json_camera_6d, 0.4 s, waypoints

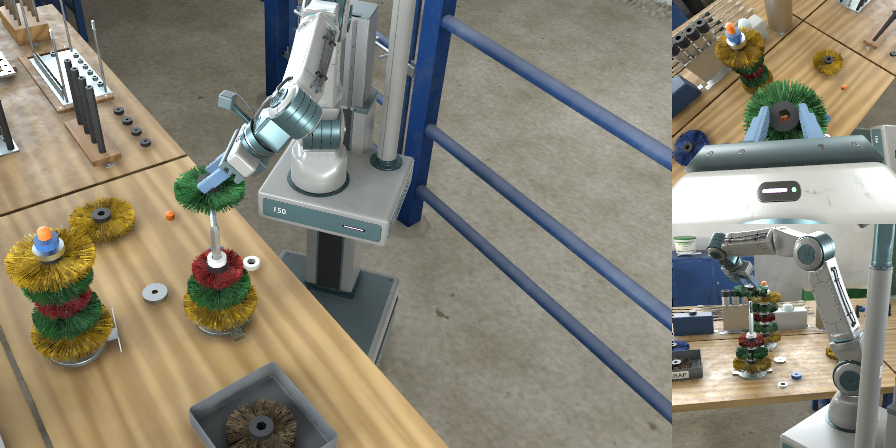R -229 -85 1269, -73 44 52, 15 -64 75, 42. Base. Camera 1944, 5 -76 -65
{"arm": {"position": [-0.229, -0.085, 1.269], "rotation": [-0.670, -0.623, -0.403, 0.148, -0.644, 0.751], "gripper": 0.042}, "base": [0.000, 0.000, 0.000]}

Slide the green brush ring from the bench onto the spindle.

{"arm": {"position": [-0.232, -0.006, 1.336], "rotation": [-0.670, -0.624, -0.403, 0.149, -0.644, 0.750], "gripper": 0.032}, "base": [0.000, 0.000, 0.000]}
